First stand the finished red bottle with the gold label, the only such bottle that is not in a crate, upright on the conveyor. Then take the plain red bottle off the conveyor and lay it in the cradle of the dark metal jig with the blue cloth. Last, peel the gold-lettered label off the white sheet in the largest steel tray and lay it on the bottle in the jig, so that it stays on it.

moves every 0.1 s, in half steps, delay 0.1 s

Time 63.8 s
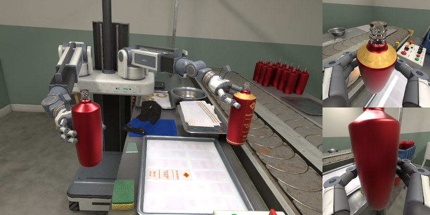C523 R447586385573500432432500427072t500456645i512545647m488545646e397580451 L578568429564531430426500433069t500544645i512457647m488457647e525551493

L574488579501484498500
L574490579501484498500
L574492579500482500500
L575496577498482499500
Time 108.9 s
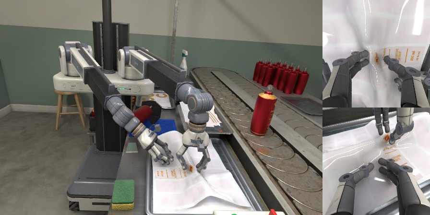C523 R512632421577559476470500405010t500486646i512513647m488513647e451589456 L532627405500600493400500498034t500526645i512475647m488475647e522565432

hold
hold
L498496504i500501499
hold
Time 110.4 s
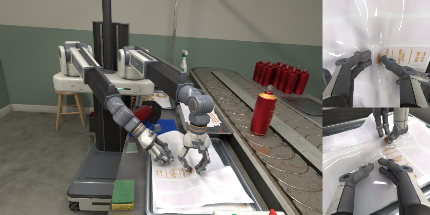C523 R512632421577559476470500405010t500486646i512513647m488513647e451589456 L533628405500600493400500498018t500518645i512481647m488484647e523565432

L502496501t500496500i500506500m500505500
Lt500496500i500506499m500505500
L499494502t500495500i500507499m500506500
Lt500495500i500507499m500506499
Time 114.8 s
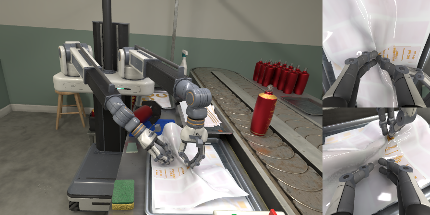C523 R512632421577559476470500405010t500486646i512513647m488513647e451589456 L530622405500600493400500497000t500507646i512495647m488494648e520560432

L490496502t500497496i500499497m500501496
L488494501t500507500i500491500m500492499
L488494501t500509500i500491500m500492499
L487494502t500509501i500491501m500492500
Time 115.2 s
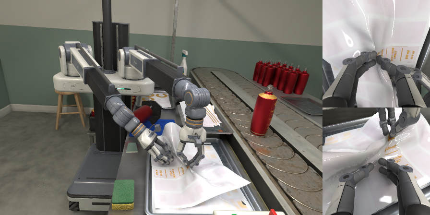C523 R512632421577559476470500405010t500486646i512513647m488513647e451589456 L528622405500600493400500497002t500510645i512491646m488490646e519560432

L486494502t500504500i500497501m500497500
L486494502
L488494501t500499500
L490494502
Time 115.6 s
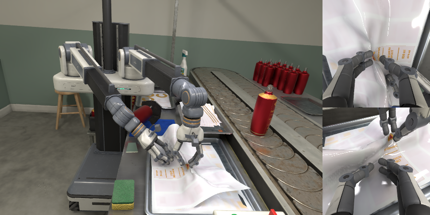C523 R512632421577559476470500405010t500486646i512513647m488513647e451589456 L526621405500600493400500497014t500516645i512485647m488485646e516560432

L493496501i500502499
hold
Li500503499
hold
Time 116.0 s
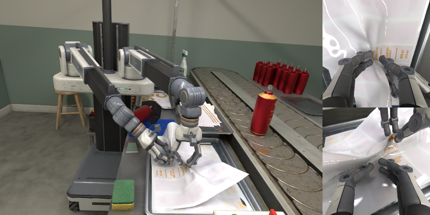C523 R512632421577559476470500405010t500486646i512513647m488513647e451589456 L525621405500600493400500497012t500515645i512485647m488486646e516560432

hold
hold
hold
hold
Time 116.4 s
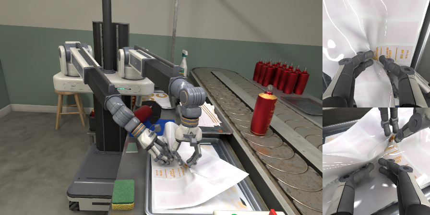C523 R512632421577559476470500405010t500486646i512513647m488513647e451589456 L525621405500600493400500497012t500515645i512486647m488486646e516560432

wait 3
R499498502 L508484506498500499500
R499500502 L519476515494500499500
R499502502 L537486528485500499500
R499502502 L548506538480500499500i500499500
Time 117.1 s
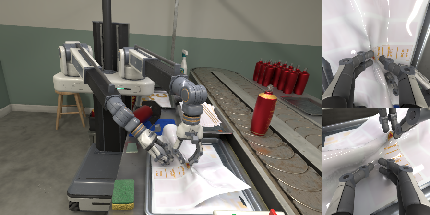C523 R512632421577559476470500405010t500486646i512513647m488513647e451589456 L528619406501599490400500497012t500515645i512487646m488486646e519558438

R499504502 L550520542480500499500
L542526536484500501500
L530532529489500499500
L519534519
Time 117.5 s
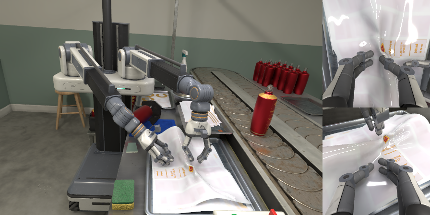C523 R512632421577558475470499405009t500486646i512513647m488513646e451589456 L538624414500597477400500497012t500515645i512486646m488486646e526564451

R498504504 L511530513498500499500
L505524507
L500518504
L499514502
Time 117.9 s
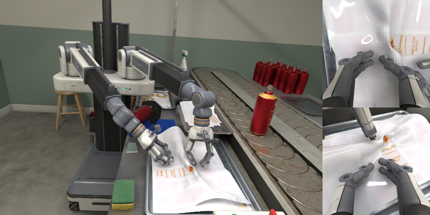C523 R512632421577558475470499405010t500486646i512513647m488513646e451589456 L540630416501597476400500497012t500515645i512486646m488486646e527569453

hold
hold
hold
Lm500500501
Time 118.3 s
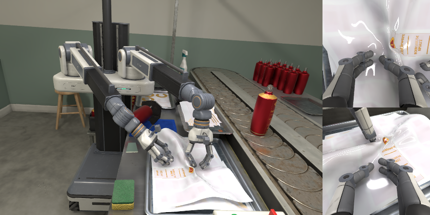C523 R512632421577558475470499405010t500486646i512513647m488513646e451589456 L540631416501597476400501497012t500515645i512486646m488486646e528570453

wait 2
L497502501
hold
Rm500500501
Lt500501500
L501502498
L508502497
L514502494m500499501
L517500493m500497501
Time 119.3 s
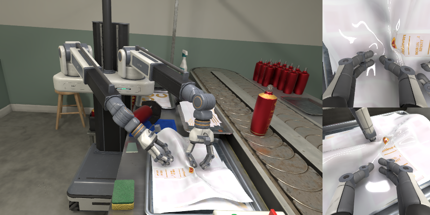C523 R512632421577558475470499405009t500486646i512513647m488513647e451589456 L542632416501597476400500497011t500516645i512486646m488489646e529570452

L518500491
Rm500501500 L518500491m500495502
L517500493m500494502
L517500493t500499500
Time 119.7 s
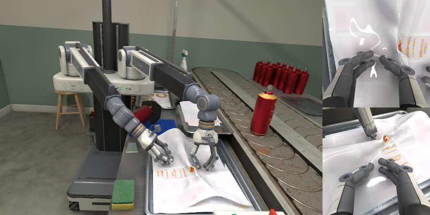C523 R512632421577558475470499405010t500486646i512513647m488513647e451589456 L545632414501597476400500497011t500516645i512486646m488489645e532570450

L519500494m500493503
L517500493m500492503
L514500494
Lm500492503
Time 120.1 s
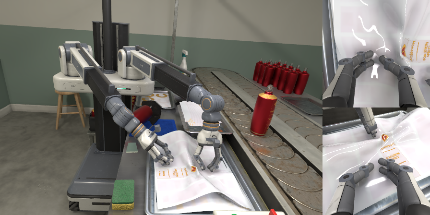C523 R512632421577558475470499405010t500486646i512513647m488513646e451589456 L549632412501597476400500497011t500515645i512486646m488488646e536570448

Lm500492503
Lm500491503
hold
Lm500491503
hold
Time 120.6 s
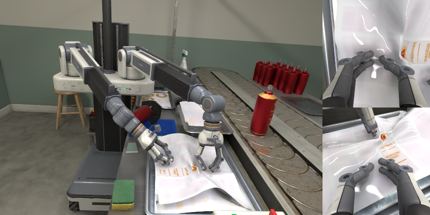C523 R512632421577558475470499405010t500486646i512513647m488513646e451589456 L549631412501597476400500497011t500515645i512486646m488486646e536570448

Lm500491503
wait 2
Lm500491503
hold
L500500500
Rm500500501 L500494500
L500486500500498500500t500505500i500495500m500486502
L497476501501492503500m500487501
L493464501501484503500m500499499
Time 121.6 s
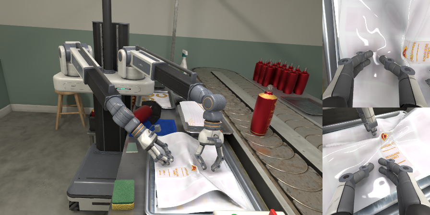C523 R512632421577558475470499405009t500486646i512513647m488513647e451589456 L549629412501597476400500494022t500518645i512483646m488474649e536568448

Rm500501501 L489456499502474505500t500502500m500506498
L487456500502466505500
L486472502503464506500
L484484501503464506500
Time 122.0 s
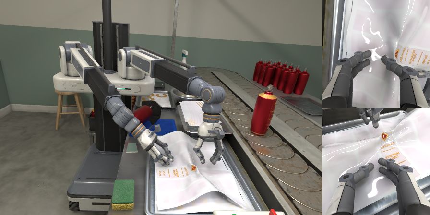C523 R512632421577558475470499405009t500486646i512513647m488513647e451589456 L547622412503598478404496472022t500520645i512481646m488480647e533561447

L483494498503462506500m500501500
Rm500501500 L482496500503462506500
L482496500503462506500
L482496500503462506500
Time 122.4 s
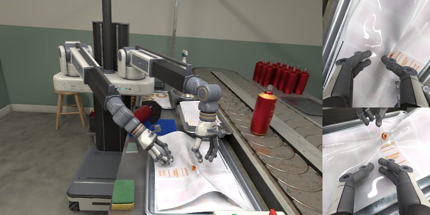C523 R512632421577558475470499405009t500486646i512513647m488513647e451589456 L543621412504598482416493447022t500520645i512481646m488480647e529560445

L482496500503462506500
Rm500501501 L482494500503464506500
L482494500503464506500
L482496500503462506500
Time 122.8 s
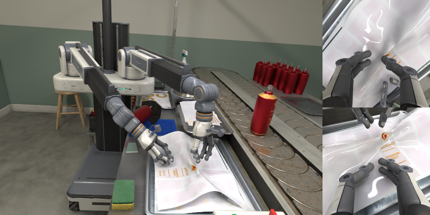C523 R512632421577558475470499405010t500486646i512513647m488513647e451589456 L540621412504599485434491426022t500520645i512481646m488481647e526560443

L484496501503462506500
L484496501503462506500
L482496500502462505500
L482496500502462505500
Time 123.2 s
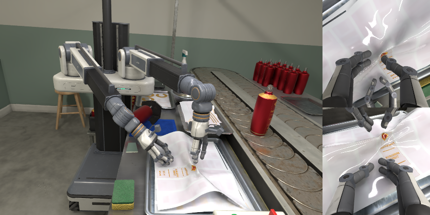C523 R512632421577558475470499405009t500486646i512513647m488513647e451589456 L536620412503599489458491410022t500520645i512481646m488481647e524559441

Rm500502501 L482494500503464506500
L484494501503464506500
Rm500502500 L484496501503466506500
L486496502503470506500
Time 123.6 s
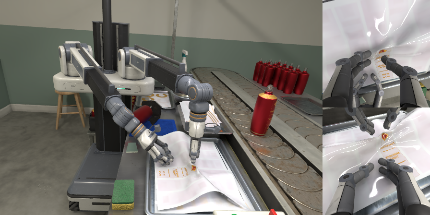C523 R512632421577558475470499405010t500486646i512513647m488513647e451589456 L533620412501600492483492402022t500520645i512481646m488481647e522559439

L488496501503476504500
L493496501501484503500
hold
Rm500501501 L499496502500498500500
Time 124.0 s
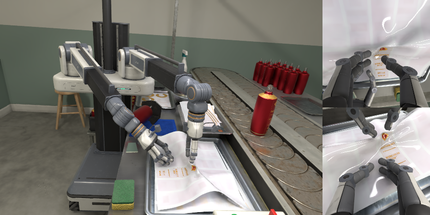C523 R512632421577558475470499405010t500486646i512513647m488513646e451589456 L531620412500600493496493400022t500520645i512481646m488481647e521558439

hold
L498498499
hold
Rm500501501
hold
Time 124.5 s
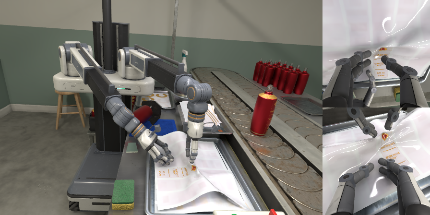C523 R512632421577558475470499405010t500486646i512513647m488513646e451589456 L531620412500600493496493400022t500520645i512481646m488481647e521559439

L500500500
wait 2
Rm500501502 L499498502
L496512503
L496528503
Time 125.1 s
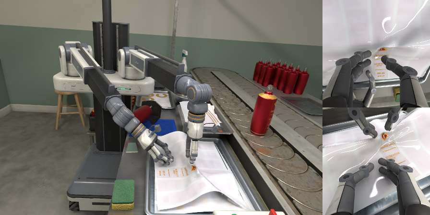C523 R512632421577558475470499405009t500486646i512513647m488513647e451589456 L531620411500600493496493400022t500520645i512481646m488481647e521560439

Rm500502501 L496532503
L497526501
L497520501
Rm500502500 L497518501
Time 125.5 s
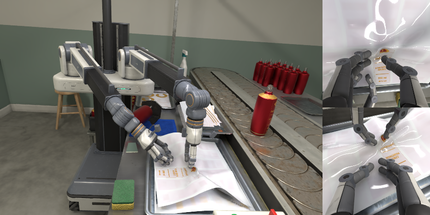C523 R512632421577558475470499405009t500486646i512513647m488513647e451589456 L531627412500600493496493400022t500520645i512481646m488481647e521565439

L499516502
Rm500502500 L500514500
Li500499501
hold
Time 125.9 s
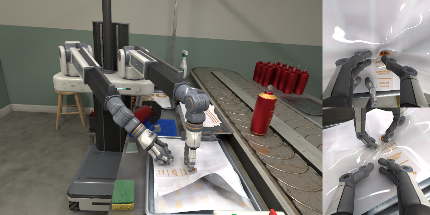C523 R512632421577558475470499405010t500486646i512513647m488513647e451589456 L531630412500600493496493400021t500520645i512482646m488481647e521567438

L497504501
hold
Li500498502
hold
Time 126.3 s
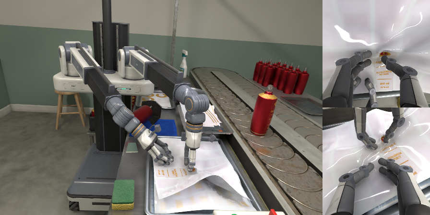C523 R512632421577558475470499405010t500486646i512513647m488513646e451589456 L531630412501600493496493400021t500520645i512482646m488481647e521567439

Lm500500499
Rm500501501
Li500497501
Lm500500501
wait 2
